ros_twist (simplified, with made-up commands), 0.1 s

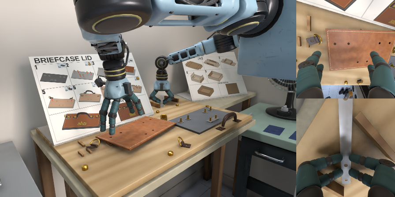R 578 -69 11, 0 0 -100, -73 -68 0, 11, tips 19 -13 109, 19 14 109, -19 14 109, -19 -13 109. L 360 327 93, 3 -14 -99, 20 -97 15, 112, tips 19 66 131, 19 -66 131, -19 -65 131, -19 66 131. Base. Camera -135 660 314, 72 -64 -26, -67 -74 -1

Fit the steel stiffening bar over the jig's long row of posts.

right_twist: {linear: {x: 0.001, y: -0.001, z: 0.039}, angular: {x: 0.00, y: 0.00, z: 0.00}}
right_gripper: {position: 0.000}
right_thumb: {thumb_x: 0.000, thumb_y: 0.000, thumb_z: 0.000}
right_index: {index_x: 0.000, index_y: 0.000, index_z: 0.000}
right_middle: {middle_x: 0.000, middle_y: 0.000, middle_z: 0.000}
right_ring: {ring_x: 0.000, ring_y: 0.000, ring_z: 0.000}
left_twist: {linear: {x: 0.005, y: -0.002, z: -0.001}, angular: {x: 0.00, y: 0.00, z: 0.00}}
left_gripper: {position: 0.112}
left_thumb: {thumb_x: 0.000, thumb_y: 0.000, thumb_z: 0.000}
left_index: {index_x: 0.000, index_y: 0.000, index_z: 0.000}
left_middle: {middle_x: 0.000, middle_y: 0.000, middle_z: 0.000}
left_ring: {ring_x: 0.000, ring_y: 0.000, ring_z: 0.000}
cmd_vel: {linear: {x: 0.000, y: 0.000}, angular: {z: 0.00}}
